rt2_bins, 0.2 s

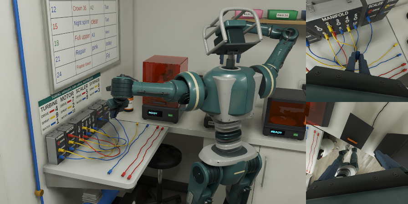R 334 -250 427, 0 0 -100, 0 -100 0, 110. L 398 456 168, 49 12 -86, 23 -97 0, 12. Base. Camera -1064 913 773, 85 -41 -33, -42 -91 2

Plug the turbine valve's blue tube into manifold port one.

0 128 128 128 128 128 128 0 126 167 121 128 128 170 255 128 128 128
